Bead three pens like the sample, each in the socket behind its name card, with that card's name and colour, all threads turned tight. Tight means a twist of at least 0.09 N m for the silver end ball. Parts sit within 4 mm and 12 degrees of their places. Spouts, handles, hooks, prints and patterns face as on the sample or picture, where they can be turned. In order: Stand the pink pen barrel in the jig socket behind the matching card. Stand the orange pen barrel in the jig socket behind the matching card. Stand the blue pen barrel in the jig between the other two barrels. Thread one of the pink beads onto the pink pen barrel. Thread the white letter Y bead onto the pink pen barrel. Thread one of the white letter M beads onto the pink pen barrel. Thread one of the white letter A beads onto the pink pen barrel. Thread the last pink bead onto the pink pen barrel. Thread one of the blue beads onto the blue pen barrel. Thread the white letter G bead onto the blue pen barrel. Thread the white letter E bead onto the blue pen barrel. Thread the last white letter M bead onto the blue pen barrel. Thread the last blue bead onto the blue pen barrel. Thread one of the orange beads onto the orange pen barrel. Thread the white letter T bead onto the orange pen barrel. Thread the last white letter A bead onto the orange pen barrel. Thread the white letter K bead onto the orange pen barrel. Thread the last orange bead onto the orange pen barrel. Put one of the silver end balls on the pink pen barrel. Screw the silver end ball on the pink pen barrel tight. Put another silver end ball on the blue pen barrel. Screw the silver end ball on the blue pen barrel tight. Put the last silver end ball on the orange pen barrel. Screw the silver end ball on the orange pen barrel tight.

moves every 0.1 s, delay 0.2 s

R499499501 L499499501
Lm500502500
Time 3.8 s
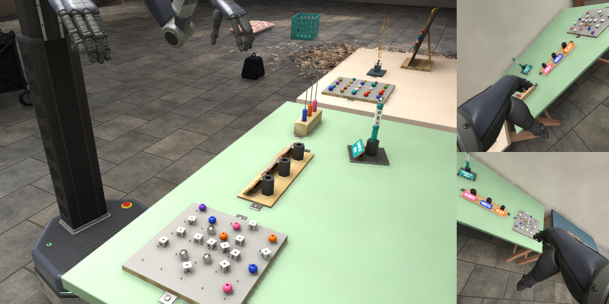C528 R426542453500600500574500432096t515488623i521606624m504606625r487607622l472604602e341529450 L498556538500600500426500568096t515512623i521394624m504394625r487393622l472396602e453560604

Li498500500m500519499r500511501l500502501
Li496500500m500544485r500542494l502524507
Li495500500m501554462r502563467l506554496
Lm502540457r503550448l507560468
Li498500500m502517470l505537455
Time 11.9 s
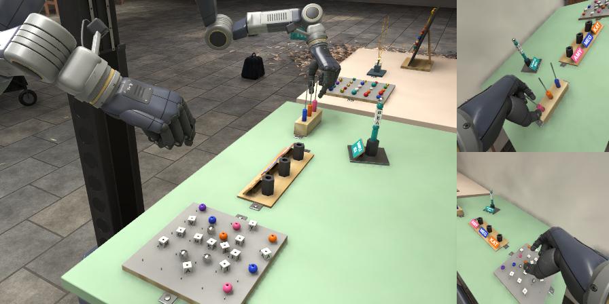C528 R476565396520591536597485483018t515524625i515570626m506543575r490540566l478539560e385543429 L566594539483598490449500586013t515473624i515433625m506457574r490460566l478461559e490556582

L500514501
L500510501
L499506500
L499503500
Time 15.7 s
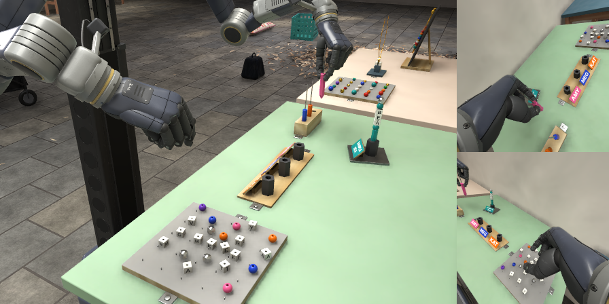C528 R476565396520591536597485483018t515524625i515570626m506543575r490540566l478539560e385543429 L560569499483598491451499587001t515465624i516442625m507455563r490457556l478458550e505551573

L472522463e493505489
L474529470500501499500
L479532480
L488528491
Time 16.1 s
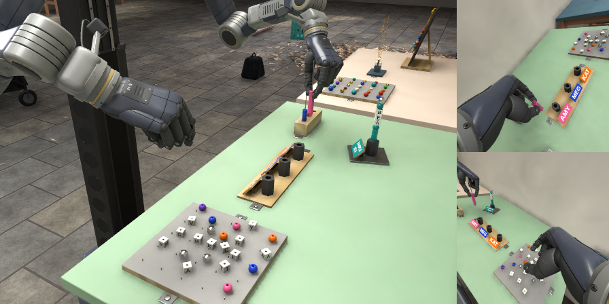C528 R476565395520591536597485483018t515524625i515570626m506543575r490540566l478539560e385543429 L548577481483598491452500588001t515465624i516442625m507455563r490457556l478458550e502553568

L496520498499500500500
L499511501
L500505502
hold
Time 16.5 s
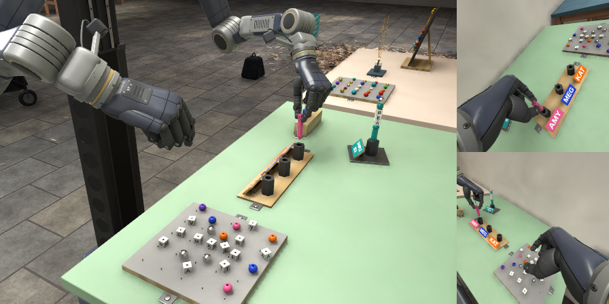C528 R476565395520591536597485483018t515524625i515570626m506543575r490540566l478539560e385543429 L544588476483598491453500588001t515465624i516442625m507455563r490457556l478458550e499555567

hold
hold
hold
L500500501500498500500
L500501502500496501500
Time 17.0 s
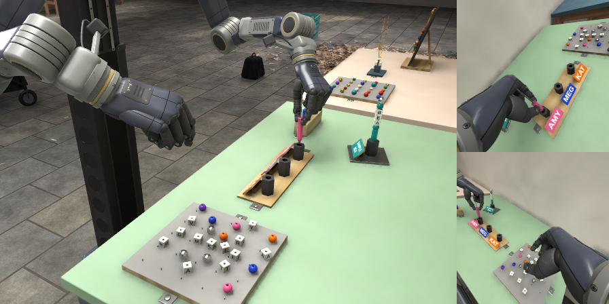C528 R476565395520591536597485483018t515524625i515570626m506543575r490540566l478539560e385543429 L544589476483598491453500588001t515465624i516442625m507455563r490457556l478458550e498556567

L500502502500496501500
L500503502500496501500
L500505501
L500507501
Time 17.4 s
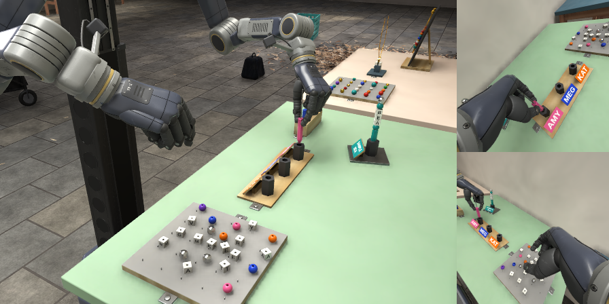C528 R476565396520591536597485483018t515524625i515570626m506543575r490540566l478539560e385543429 L544590477482598490448499585001t515465624i516442625m507455563r490457556l478458550e497556566

L500508501
L499508501
L499509502
L499511502
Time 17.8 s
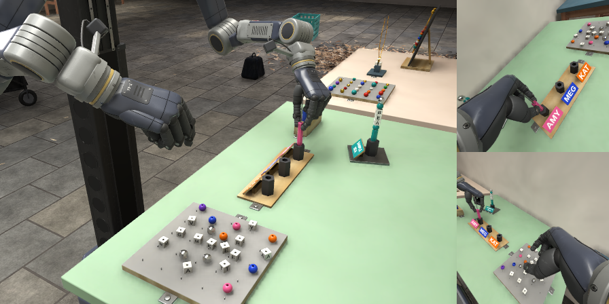C528 R476565395520591536597485483018t515524625i515570626m506543575r490540566l478539560e385543429 L544594477482598490447499585001t515465624i516442625m507455563r490457556l478458550e496557566

L500513501
L500513501
L499510501
L499506501
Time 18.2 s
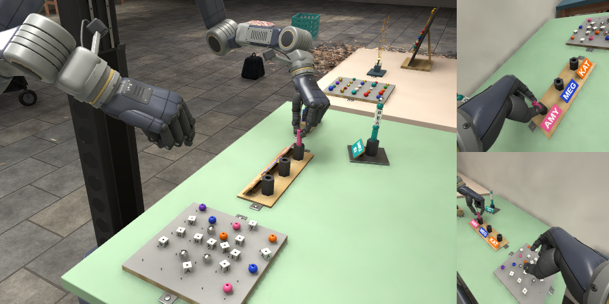C528 R476565395520591536597485483018t515524625i515570626m506543575r490540566l478539560e385543429 L544599477482598490447499585001t515465624i516442625m507455563r490457556l478458550e494557566

hold
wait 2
L499500501500499500500t501496499i501504499
L499499501500498500500t500501500i500501500
L499494502t500502500i500499500
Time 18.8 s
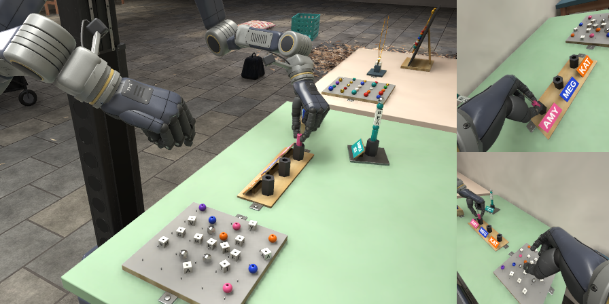C528 R476565396520591536597485483018t515524625i515570626m506543575r490540566l478539560e385543429 L544601477482598490447499585001t515464624i516441625m507455563r490457556l478458550e494557566

L499486502t500503500i499497500
L500473501t500504500i499497499
L501461502t500507500i499494500m500500502r500501502l500501501e514494502
L502452505i500495500m500503504r500503504l501503503e518492503
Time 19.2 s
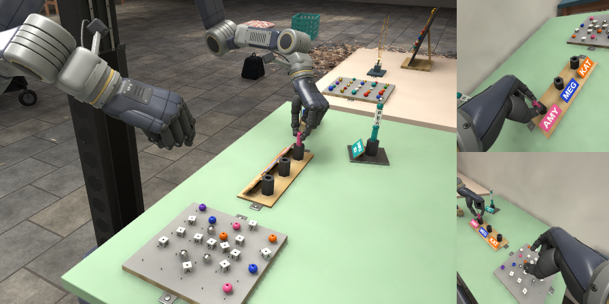C528 R476565395520591536597485483018t515524625i515570626m506543575r490540566l478539560e385543429 L544598477482598490446499584004t515466624i515439626m507455563r490457556l478458550e494558566

L504449510m500500505r500501505l500502504e520491503
L509451518500501500500m500502505r500501503l501501506
L513454526m499500507r500500502
R499499502 L516459534r500500502l501501504
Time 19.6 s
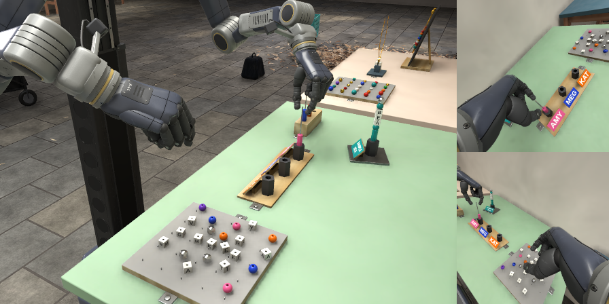C528 R476565395520591536597485483018t515524625i515570626m506543575r490540566l478539560e385543429 L545579479483598490446499584013t515473624i515433625m507457567r490459560l478460553e500555567

L517465539500501500500r500500502l500500502
L518471543m500499502r500500502l500500502
L518478547r500500502l500500501
L516490550500501500500r500500502e498496520
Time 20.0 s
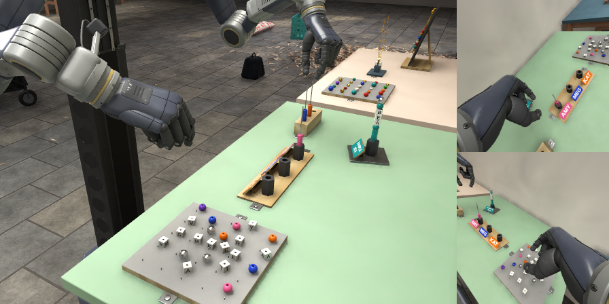C528 R476565396520591536597485483018t515524625i515570626m506543575r490540566l478539560e384543429 L552561492483598490447500585013t515473624i515433625m506457573r490459563l479461558e506551571

L514501551e491500520
L511516548r500501501e483506515
L507530542r500501501e476511509
L503541533500501500500e472513503
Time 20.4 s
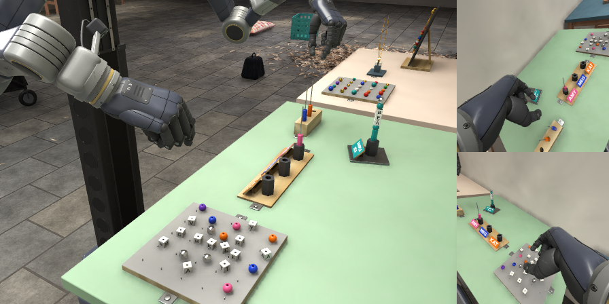C528 R476565396520591536597485483018t515524625i515570626m506543575r490540566l478539560e384543429 L559556513483598490447500585013t515473624i515433625m506456574r490459565l479461559e505550579

L500547525e472513498
L499550515e474512494
L498550507501500499500e479510492
L498541503
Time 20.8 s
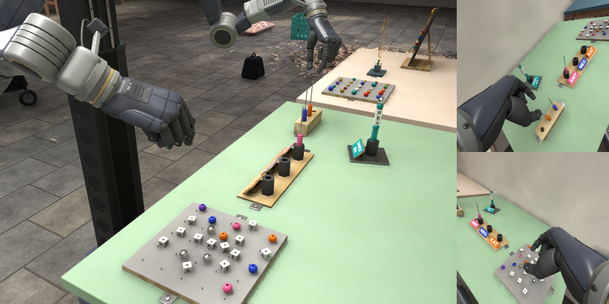C528 R476565396520591536597485483018t515524625i515570626m506543575r490540566l478539560e384543429 L561573528483598489448500586014t515473624i515433625m506456574r490460566l479461559e493555581

L499529501
L500517501
L500508500
hold
